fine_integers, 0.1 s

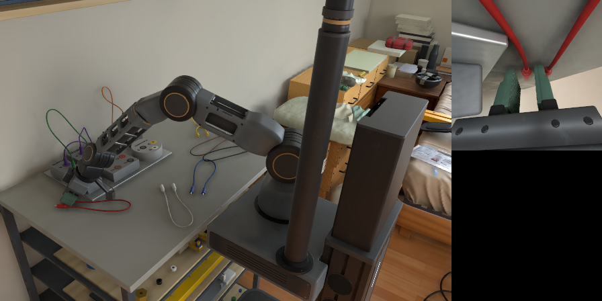R 653 287 21, 46 38 -81, -64 77 0, 23. Base. Camera -283 806 772, 48 -72 -50, -82 -58 4
65285,28706,2098,-8650,23787,2778,2285,0,0,0

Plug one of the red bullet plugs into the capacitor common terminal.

65273,28760,2086,-8660,23774,2772,121,0,0,2
